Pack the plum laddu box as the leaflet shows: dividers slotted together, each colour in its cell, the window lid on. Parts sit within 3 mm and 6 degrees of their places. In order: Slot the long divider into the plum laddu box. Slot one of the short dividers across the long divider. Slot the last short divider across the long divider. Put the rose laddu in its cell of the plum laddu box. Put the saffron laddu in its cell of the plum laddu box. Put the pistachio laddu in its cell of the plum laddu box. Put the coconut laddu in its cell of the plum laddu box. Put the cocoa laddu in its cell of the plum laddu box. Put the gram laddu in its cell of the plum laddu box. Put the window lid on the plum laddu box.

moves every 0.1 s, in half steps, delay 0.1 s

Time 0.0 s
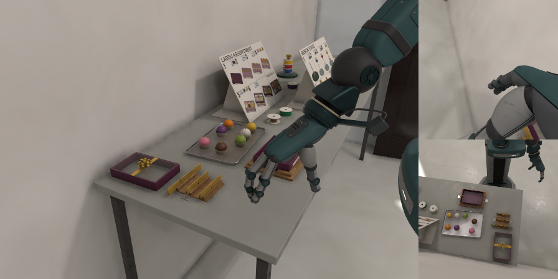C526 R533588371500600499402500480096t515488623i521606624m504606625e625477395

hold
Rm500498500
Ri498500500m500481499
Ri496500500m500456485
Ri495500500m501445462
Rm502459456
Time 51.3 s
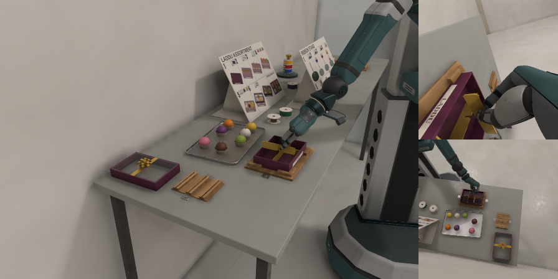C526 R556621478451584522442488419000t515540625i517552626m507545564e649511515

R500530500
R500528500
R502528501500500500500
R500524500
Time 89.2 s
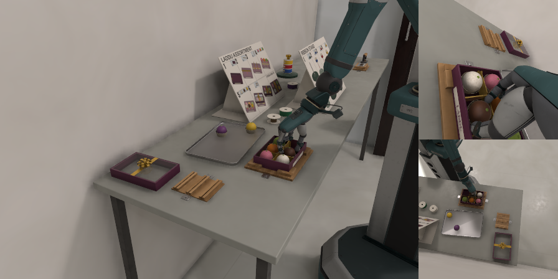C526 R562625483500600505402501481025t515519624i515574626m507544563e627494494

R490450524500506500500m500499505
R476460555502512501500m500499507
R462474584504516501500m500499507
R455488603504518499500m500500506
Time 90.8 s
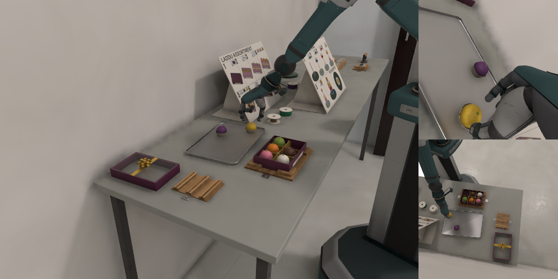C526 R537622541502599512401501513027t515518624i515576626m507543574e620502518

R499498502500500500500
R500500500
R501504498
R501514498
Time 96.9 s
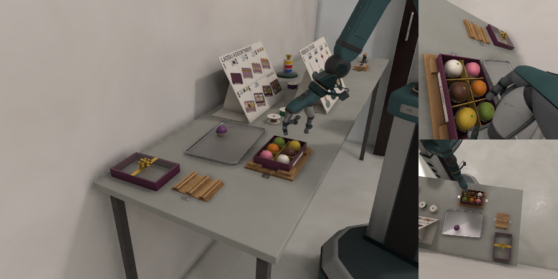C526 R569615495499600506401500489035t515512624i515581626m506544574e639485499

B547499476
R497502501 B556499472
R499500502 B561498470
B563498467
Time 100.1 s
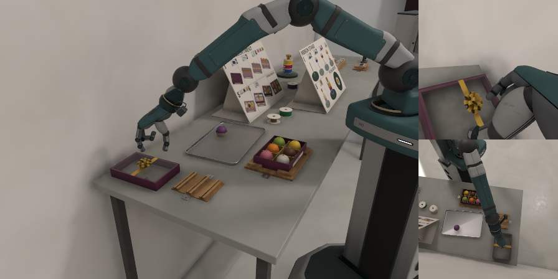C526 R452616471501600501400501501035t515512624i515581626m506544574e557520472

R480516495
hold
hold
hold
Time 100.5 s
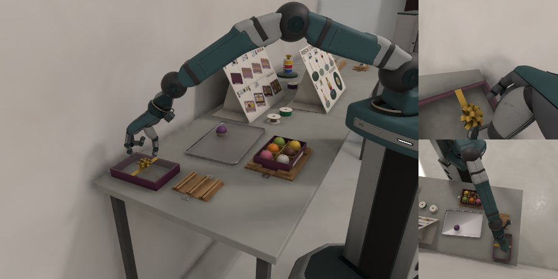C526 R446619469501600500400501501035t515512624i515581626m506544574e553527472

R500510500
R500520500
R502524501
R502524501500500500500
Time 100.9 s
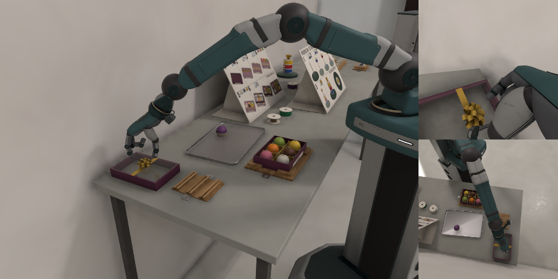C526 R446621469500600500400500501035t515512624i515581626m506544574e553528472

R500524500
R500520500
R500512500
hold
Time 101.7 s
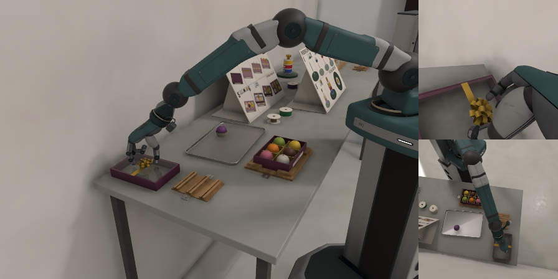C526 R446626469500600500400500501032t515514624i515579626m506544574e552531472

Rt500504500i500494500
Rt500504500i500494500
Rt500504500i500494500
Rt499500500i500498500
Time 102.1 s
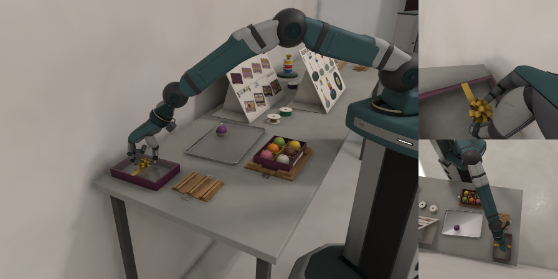C526 R446626469500600500400500501025t515518625i515573626m506543574e552531472

Rt500504500i501494499m500500499
Rt500509499i501490498m500500497
Rt501512498i501488497
Rm500500497
Rt501514497i501487497m500500497
Rm500500497
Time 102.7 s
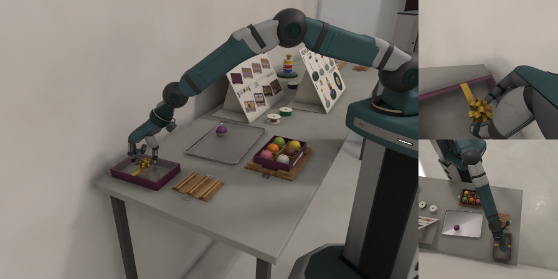C526 R446626469500600500400500501023t515519625i515571625m506544571e552531472

Rm500500497
Rt501513498m500500497
R500498500
R500484500m500500497
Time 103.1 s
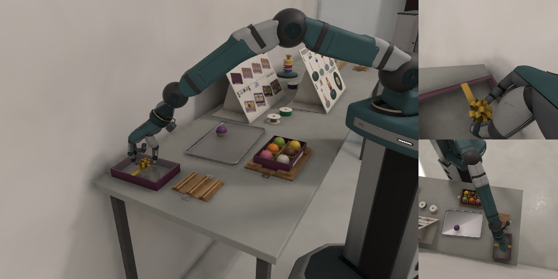C526 R446626469500600500400500501023t515519624i514571625m506544567e552531472

R500466500
R504444501
R509428505m500501498
R531424521500504500500
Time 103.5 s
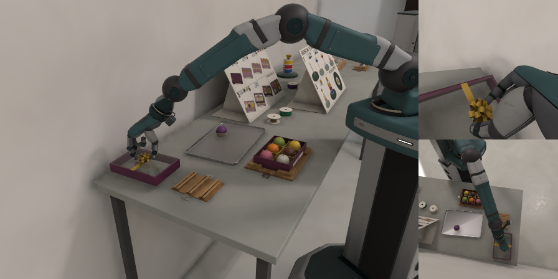C526 R446620469500600500400500501023t515519624i514571625m506544564e554527472

R554434538500506500500
R574456554500508500500
R584480561501510498500
R590492563499512497500
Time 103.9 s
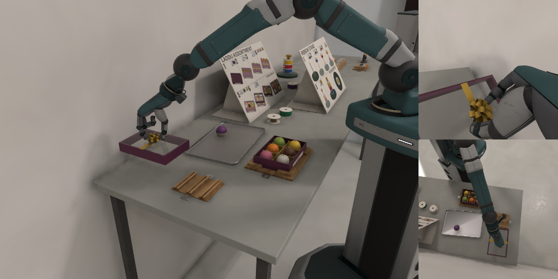C526 R456607476499600500400499505023t515519624i514571625m506545563e563511475

R591492566501514498500
R591492566501514498500
R589494565501514498500
R591494568501514498500
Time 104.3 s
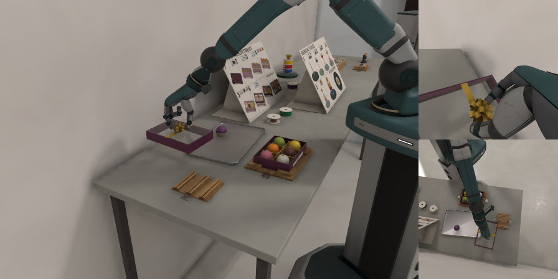C526 R475605489499600500401499514023t515519624i514571625m506545563e574499479

R591494568501516498500
R591492568501516498500
R591494568501518498500
R591494568501518498500
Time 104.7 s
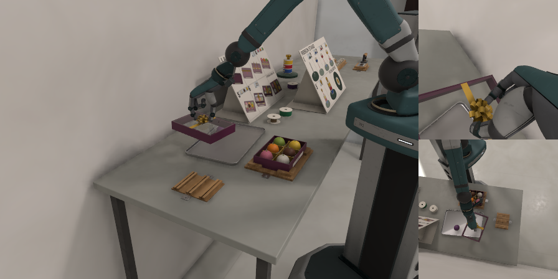C526 R492603501499600500403500524023t515519624i514571625m506545563e586491483

R593494568501520498500
R593492568501520498500
R590492570501522498500t500513498
R592494570501522498500
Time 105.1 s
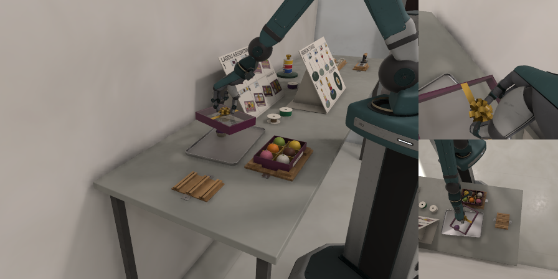C526 R513602516499600500408500538023t515519624i514571625m506545563e597485485

R592494570501524498500
R592492570501524498500
R593492568501526498500
R594494569501528498500
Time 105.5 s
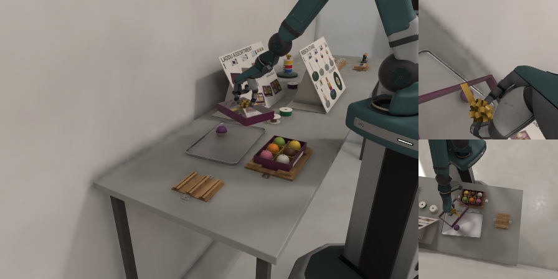C526 R531600529500600500415500553023t515519624i514571625m506545563e607481486

R594494571501528498500
R596492572501528498500
R594492571501528498500
R591492568501528498500
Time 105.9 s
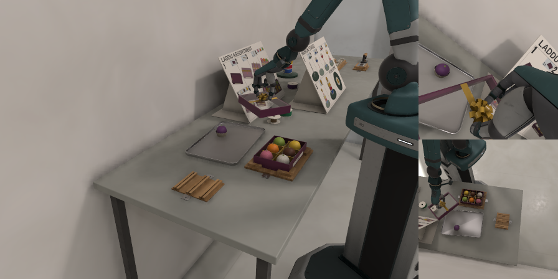C526 R550599542500600499428500569023t515519624i514571625m506545563e616479486

R582494563501526498500
R569496552501522498500
R553498537501516498500
R530498523
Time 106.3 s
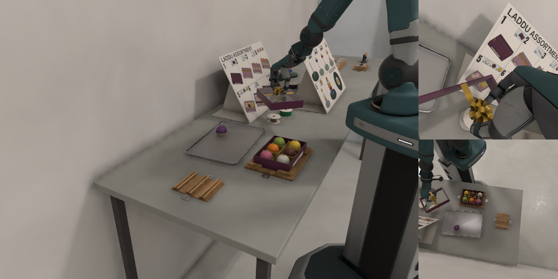C526 R566597553500600499441501581023t515519624i514571625m506545563e621479486

R513498511
hold
hold
hold
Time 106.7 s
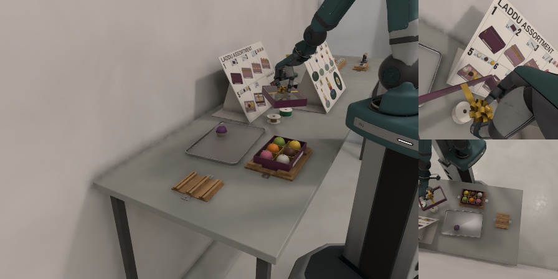C526 R570597556500600499444501583023t515519624i514571625m506545563e621478486

hold
B497500504
B488500517
B474499532
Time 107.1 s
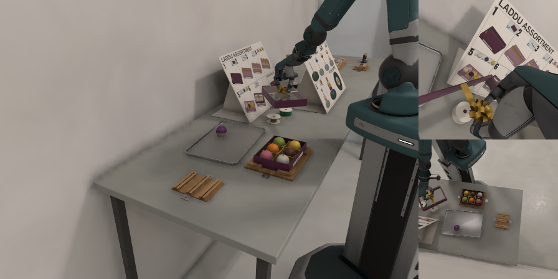C526 R569597555501600500443501582023t515519624i514571625m506545563e622478486

R504500501 B461499542
B452499549
R500500500 B447498558
B447498562
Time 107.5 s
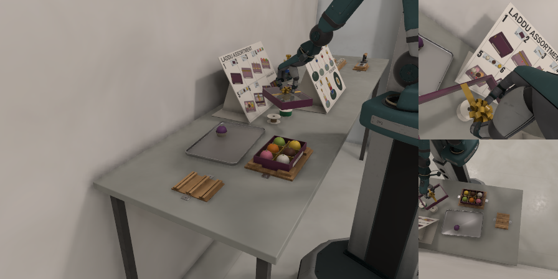C526 R573597553501600500431501572023t515519624i514571625m506545563e633478491

B450499558
R498500499 B458499550
B468500539
B482501522
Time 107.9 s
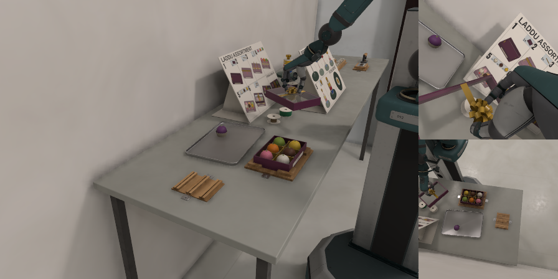C526 R577597551501600500419501559023t515519624i514571625m506545563e648478501

B495501507
R498500499 B507501506
B515501511
B523501518
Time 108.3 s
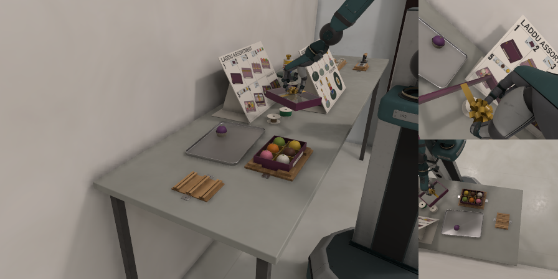C526 R577597550501600500418501558023t515519624i514571625m506545563e651478503

B530502523
R499500497 B537502527
B544502529
B551503532
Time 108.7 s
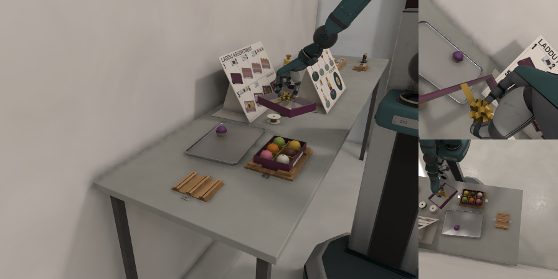C526 R566597533501600500415501552023t515519624i514571625m506545563e643478492

B556503536
B561503537
B565503538
B569503542
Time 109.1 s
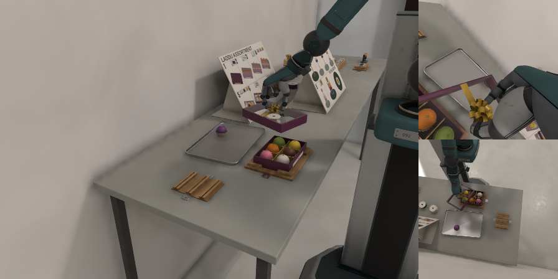C526 R549597501501600500409501542023t515519624i514571625m506545563e631478471

R499500497 B571504543
B573504545
B574504545
B574504545
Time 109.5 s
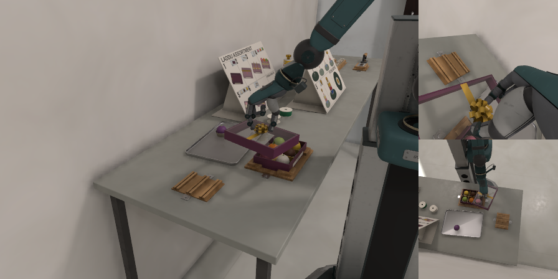C526 R533597459501600500405501530023t515519624i514571625m506545563e619478441

B573504545
R502498501499500502500 B571503543
B569503541
B565503540
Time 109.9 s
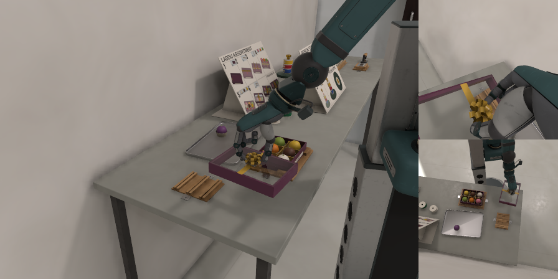C526 R523597416500600500401500517023t515519624i514571625m506545563e610478409

R500500500 B561503538
B556502534
B551502530
B544502526
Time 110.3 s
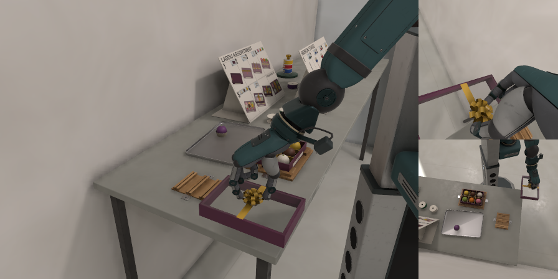C526 R519597379500600500400500506023t515519624i514571625m506545563e606478380

B537501522
B530501516
B523501512
B515501507
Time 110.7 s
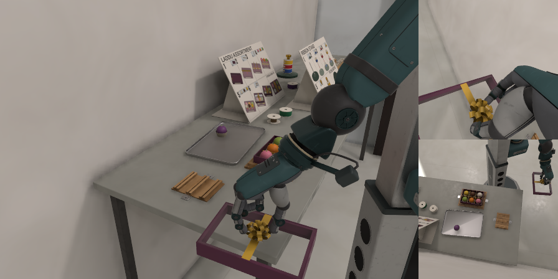C526 R519597356500600500400500499023t515519624i514571625m506545563e606478363

hold
B502500497
B504500493
B509500485
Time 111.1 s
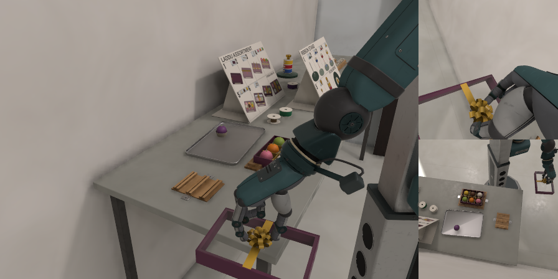C526 R519597354500600500400500499023t515519624i514571625m506545563e606478359

R501500498500500500500 B513500475
B517500465
R499500502 B521500457
B525499449
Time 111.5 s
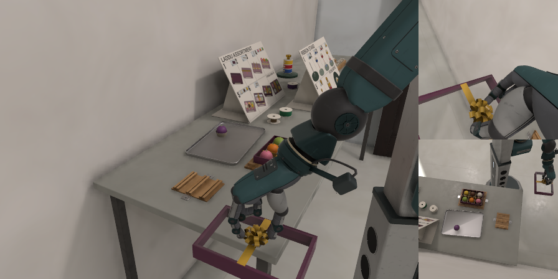C526 R517597356500600500400500506023t515519624i514571625m506545563e604478355

R500500500 B528499440
R499500502 B531498433
B534498427
B537497423
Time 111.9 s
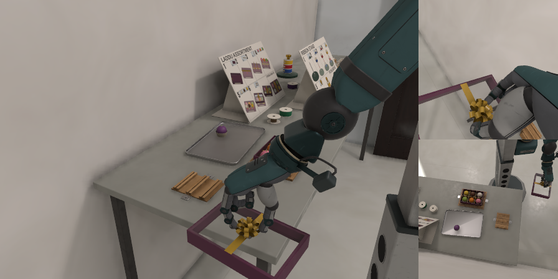C526 R514597362500600500403500522023t515519624i514571625m506545563e600478347

R500500500500500500500 B539497418
B541496415
B542496413
B544496412
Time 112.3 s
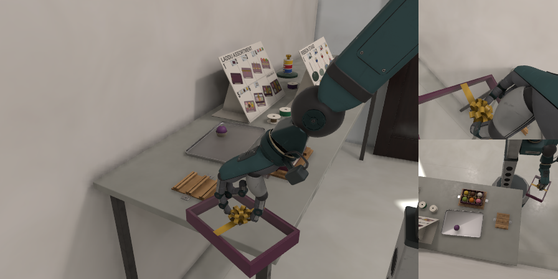C526 R512597371500600500410500544023t515519624i514571625m506545563e593478337

B545495412
B545495411
Rt502514497i502488498 B544495413
B544495416
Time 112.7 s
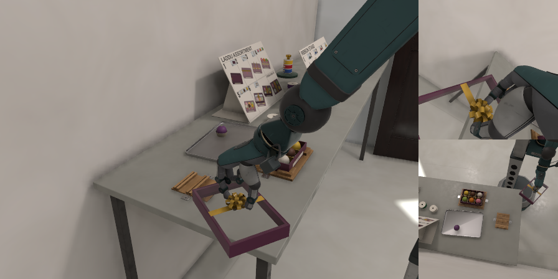C526 R511597381500600500424500565023t515519624i514571625m506545563e581478328

B544495417
B542496422
B540496425
B538496429
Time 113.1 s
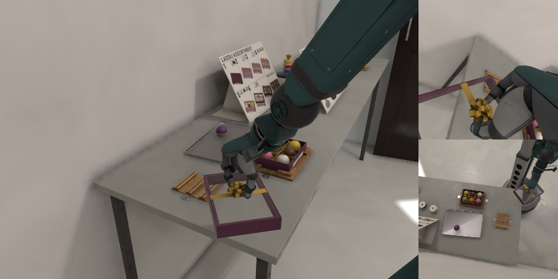C526 R513597390500600500443500582023t515520624i515572626m506545563e568478322

B535496433
B533497439
B530497445
B527497450
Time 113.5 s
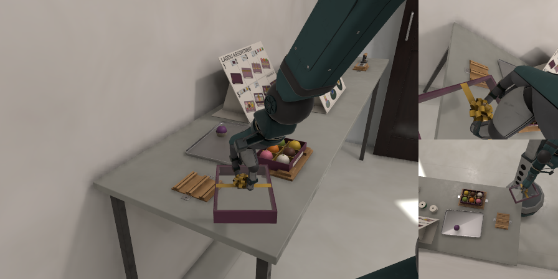C526 R517597398500600500460500592023t515520624i515572626m506545563e556478320

B523498457
R500500500 B519498466
B515498472
B512498478
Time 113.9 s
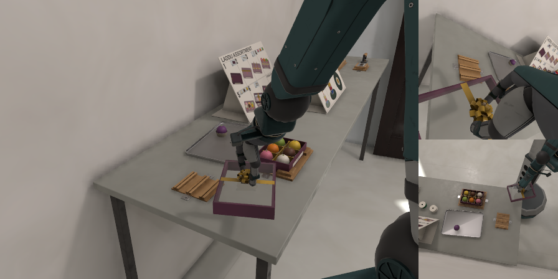C526 R519597402500600500472500596023t515520624i515572626m506545563e548478320

B508499486
R498500499
hold
R502498501
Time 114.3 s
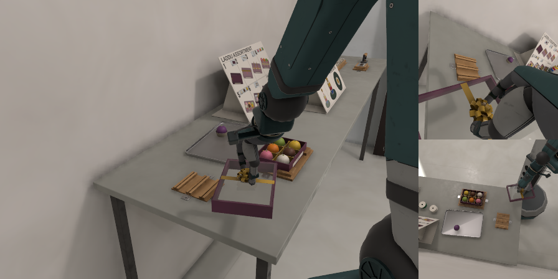C526 R519597403500600500475500597023t515520624i515572626m506545563e545478320

hold
hold
hold
hold
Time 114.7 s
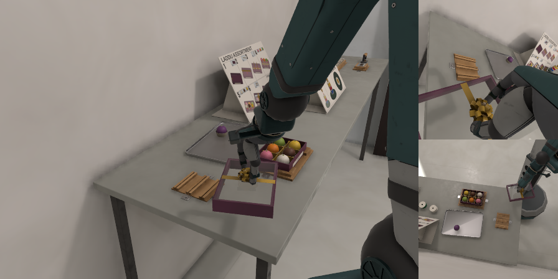C526 R520597403500600500475500597023t515520624i515572626m506545563e545478320

hold
R509502522500504500500
R520506547500508500500
R532510573500512500500
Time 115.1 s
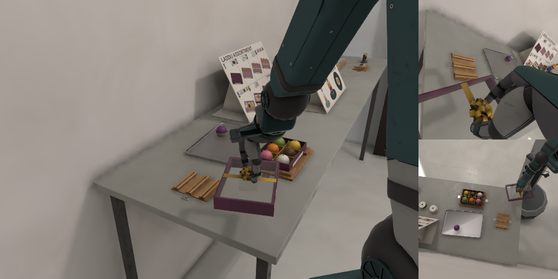C526 R521597406500600500477500597023t515520624i515572626m506545563e545479321

R540510590500514500500
R545510601500516500500
R548512604500516500500
R550512606502514501500
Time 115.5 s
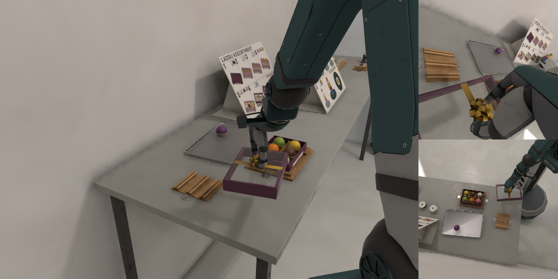C526 R529600425500600499487501599023t515520624i515572626m506545563e545483334

R550512606502512501500
R548512604502512501500
R548512604502512501500t500512498i502486497
R550512604502510501500
